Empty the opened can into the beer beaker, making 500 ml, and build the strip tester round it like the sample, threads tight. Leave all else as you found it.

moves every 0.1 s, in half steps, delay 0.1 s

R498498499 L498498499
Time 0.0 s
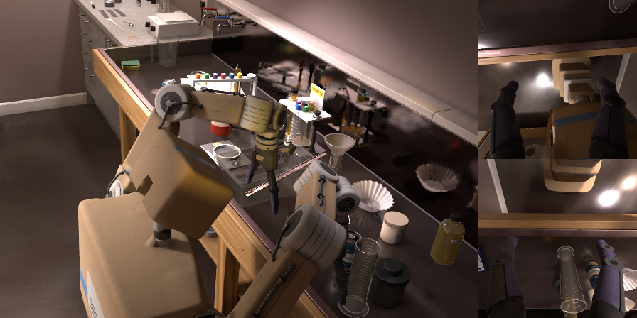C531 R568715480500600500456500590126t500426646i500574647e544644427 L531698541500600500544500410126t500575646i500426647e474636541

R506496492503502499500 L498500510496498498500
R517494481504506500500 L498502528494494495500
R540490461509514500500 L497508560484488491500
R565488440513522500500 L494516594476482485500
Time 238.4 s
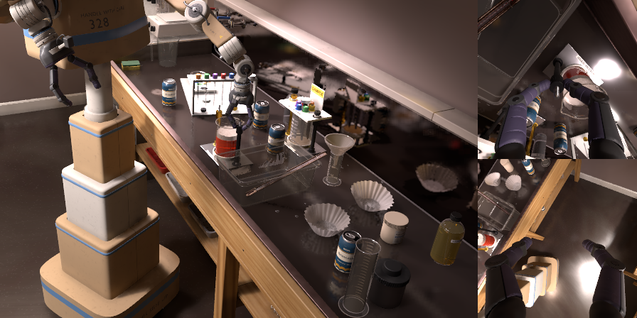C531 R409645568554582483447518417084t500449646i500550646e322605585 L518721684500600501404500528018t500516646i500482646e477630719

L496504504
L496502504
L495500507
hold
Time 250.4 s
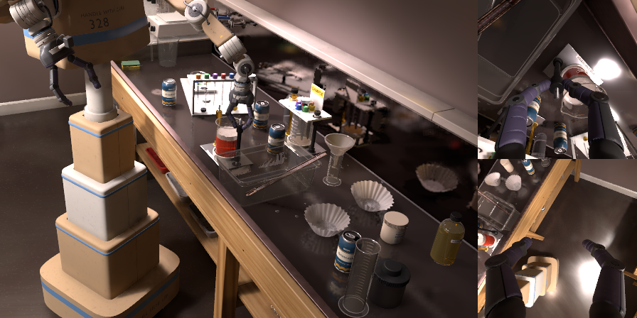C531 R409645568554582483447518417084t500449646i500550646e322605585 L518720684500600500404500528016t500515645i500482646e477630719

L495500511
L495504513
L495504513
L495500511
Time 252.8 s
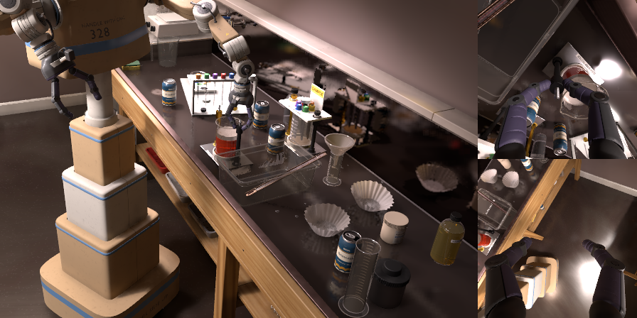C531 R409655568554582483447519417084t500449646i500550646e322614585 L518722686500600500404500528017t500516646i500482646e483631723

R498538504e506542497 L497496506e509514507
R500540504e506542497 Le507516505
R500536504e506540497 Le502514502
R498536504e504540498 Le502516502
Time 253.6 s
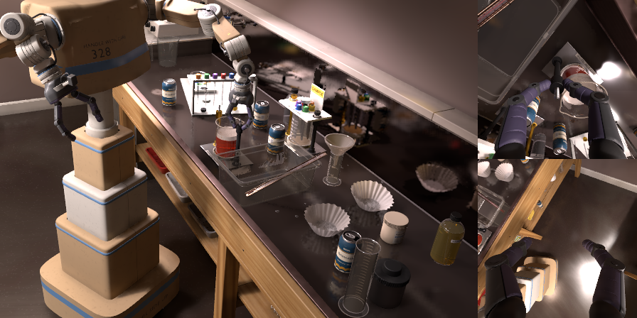C531 R409671568554582483447519417084t500449646i500550646e323631585 L518721686500600500404500528017t500516646i500482646e487635728

R500512504e502514498
R500506504e504508498 L496498504
hold
hold
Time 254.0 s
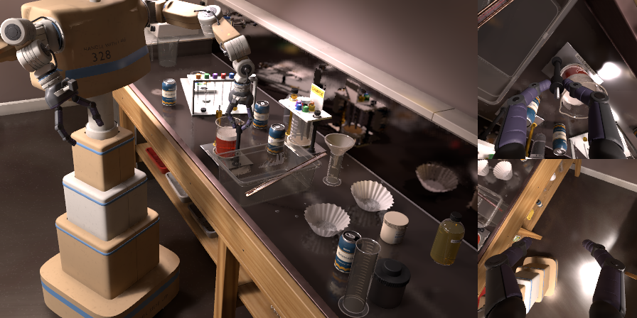C531 R409674568554582483447519417084t500449646i500550646e323634585 L518722686500600500404500528017t500516646i500482646e487637728

hold
hold
L499500506
hold
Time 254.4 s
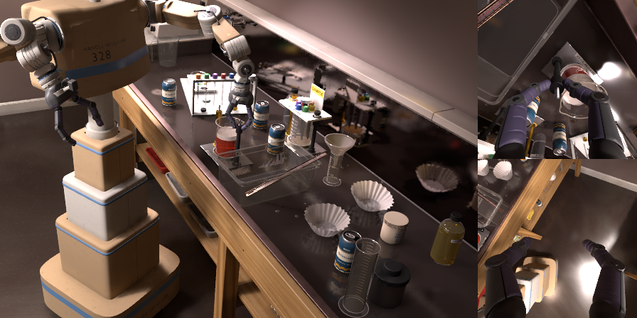C531 R409674568554582483447519417084t500449646i500550646e323634585 L518722686500600500404500528017t500516646i500482646e487637728

L498502504
L498504504
L496504504
L497502506
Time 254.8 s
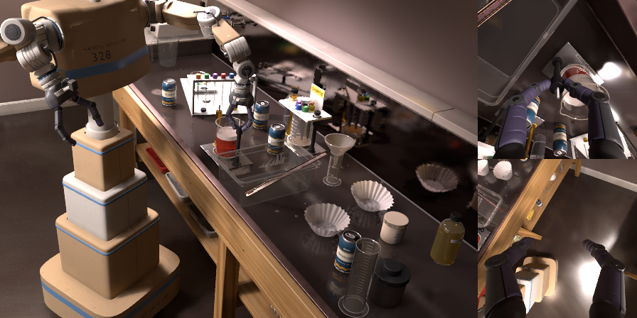C531 R409674568554582483447518417084t500449646i500550646e323634585 L518723686500600501404499528017t500516646i500482646e486637727

hold
hold
hold
hold
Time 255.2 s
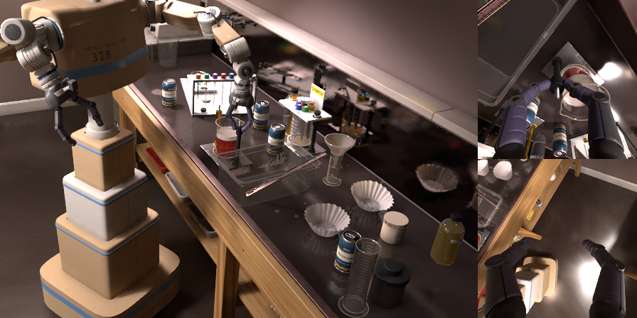C531 R409674569554582483447518417084t500449646i500550646e323634585 L518723686500600500404500528017t500516646i500482646e487638727

hold
L497498508
L497498510
hold
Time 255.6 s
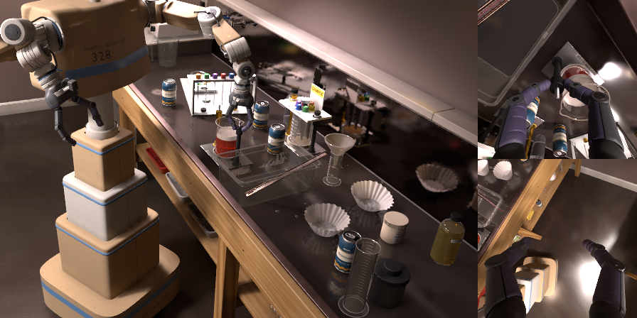C531 R409674568554582483447519417084t500449646i500550646e323634585 L518723686500600500404500528017t500516646i500482646e487638728

hold
L496498504
L496500502
L494502501
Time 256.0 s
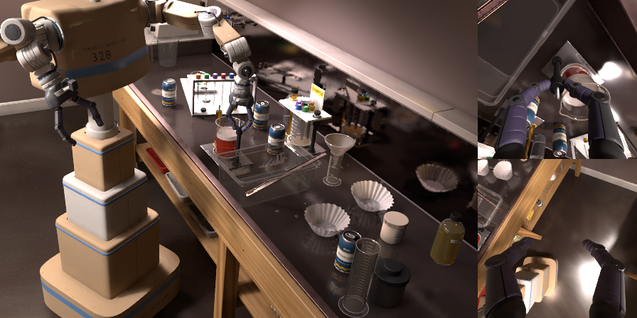C531 R409674568554582483447518417084t500449646i500550646e323634585 L518723686500600500404500528017t500516646i500482646e487638728

L494502501
L496502504
L497502506
Lt500489496i500516494
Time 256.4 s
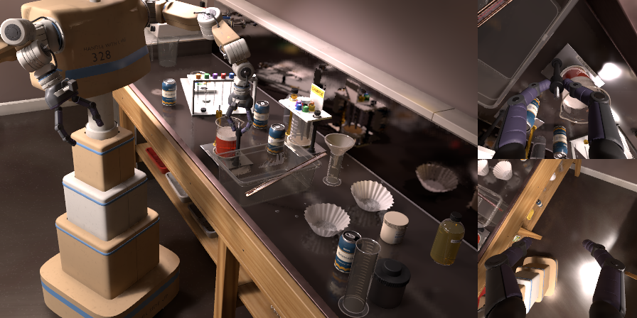C531 R409674568554582483447519417084t500449646i500550646e323634585 L518724685500600500404500528018t500516646i500482646e487638727

Lt500487495i500519493
Lt500485494i500522491
Lt500483493i500525489
Lt500487494i500520491
